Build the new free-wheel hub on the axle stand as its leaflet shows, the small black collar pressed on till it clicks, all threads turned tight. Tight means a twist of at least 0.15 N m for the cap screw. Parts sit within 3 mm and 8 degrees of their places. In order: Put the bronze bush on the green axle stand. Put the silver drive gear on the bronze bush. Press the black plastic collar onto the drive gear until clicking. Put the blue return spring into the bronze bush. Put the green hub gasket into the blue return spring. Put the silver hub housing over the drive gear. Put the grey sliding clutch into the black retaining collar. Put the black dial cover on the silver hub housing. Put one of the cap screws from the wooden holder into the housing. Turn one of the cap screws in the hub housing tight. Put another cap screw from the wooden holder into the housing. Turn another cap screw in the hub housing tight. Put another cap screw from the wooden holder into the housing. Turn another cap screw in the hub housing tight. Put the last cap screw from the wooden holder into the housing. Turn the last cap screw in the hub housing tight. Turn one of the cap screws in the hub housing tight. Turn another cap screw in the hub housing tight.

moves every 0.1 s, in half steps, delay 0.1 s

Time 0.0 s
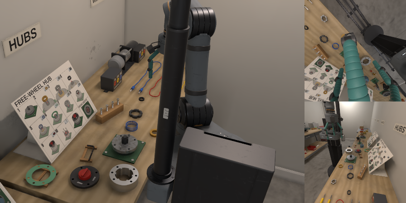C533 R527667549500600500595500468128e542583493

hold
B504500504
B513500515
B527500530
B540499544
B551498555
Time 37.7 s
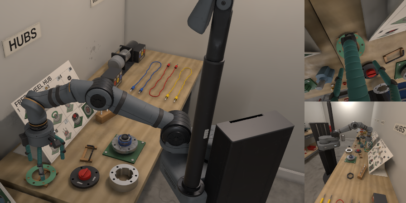C533 R411737488501600500484500599128e467650487

R486520500
hold
hold
hold
R502508497
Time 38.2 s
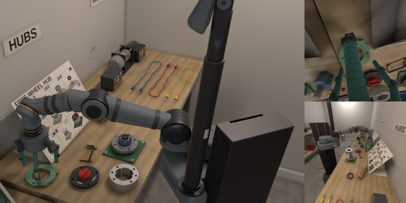C533 R407742488500600500479500598128e464658487

R503518495
R503522495
R501520498
R500512500
hold
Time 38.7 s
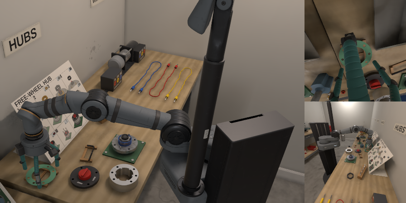C533 R407747487500600500479500598128e464659486

R502502501
R500502500500500500482
hold
hold
hold
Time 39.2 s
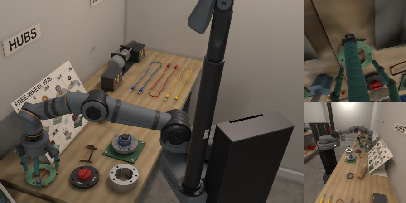C533 R407747487500600500479500598116e464659486

hold
hold
hold
R500502500500500500506
hold
hold
hold
hold
hold
hold
R500500500
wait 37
R505482503
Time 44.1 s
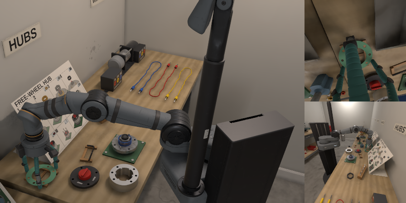C533 R407747487500600500479500598114e464659486

R514464508
R539454524
R567460539e544406513
R586468551498500499500e555406518
R597476553
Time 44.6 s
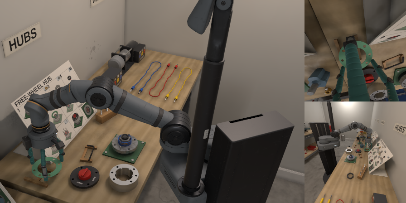C533 R415739493499600500479499598114e470643488

R597480556
R595482556
R595480556
R595480556
R595480556
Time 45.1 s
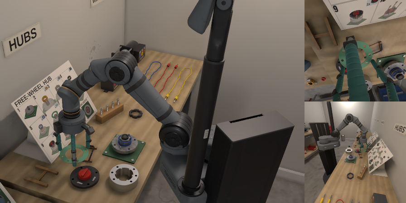C533 R439733507498600500479500598114e487624495

R595480556
R595480556
R596480557
R596480557e559474518
R593482555
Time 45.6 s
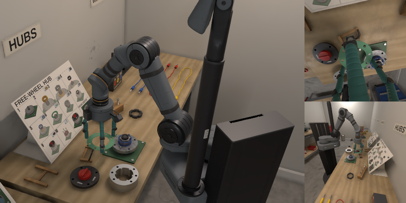C533 R465727523499600500479500598114e504613502

R588488552
R580498550
R553516535
R525528516
R507522504
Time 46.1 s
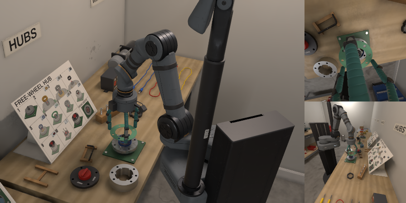C533 R486726535499600500479500598114e516609508

hold
hold
hold
hold
R498518499
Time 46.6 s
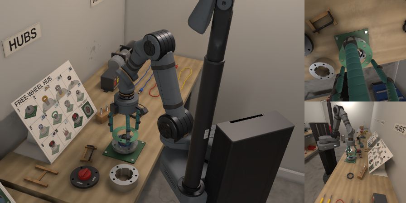C533 R487728536500600500479500598114e514610509

R498534499
R499538502
R499532502
R500528500
R501524498
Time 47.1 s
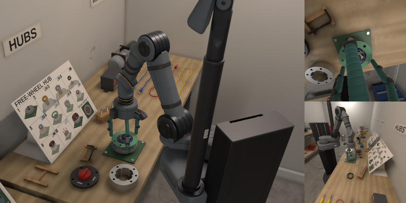C533 R486737536500600500479500598114e509613514

R500514500
hold
R500502500500498500505
hold
hold
